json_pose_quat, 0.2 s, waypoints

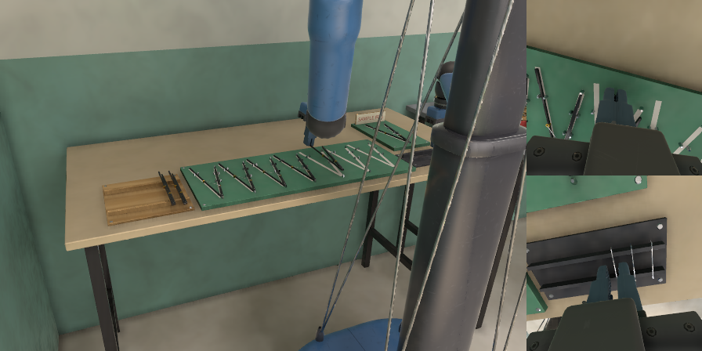R 324 -336 33, 0 0 -100, 0 -100 0, 13. L 489 42 35, 3 17 -98, 3 -99 -17, 3. Base. Camera -701 673 547, 84 -33 -43, -37 -93 0
{"right": {"position": [0.324, -0.336, 0.033], "rotation": [0.001, -1.000, -0.001, -0.001], "gripper": 0.013}, "left": {"position": [0.489, 0.042, 0.035], "rotation": [0.085, -0.996, -0.013, -0.017], "gripper": 0.003}, "base": [0.000, 0.000, 0.000]}

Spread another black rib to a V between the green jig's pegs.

{"right": {"position": [0.324, -0.336, 0.023], "rotation": [0.002, -1.000, -0.003, -0.001]}, "left": {"position": [0.488, 0.053, 0.025], "rotation": [0.086, -0.996, -0.014, -0.017], "gripper": 0.000}, "base": [0.000, -0.001, 0.000]}
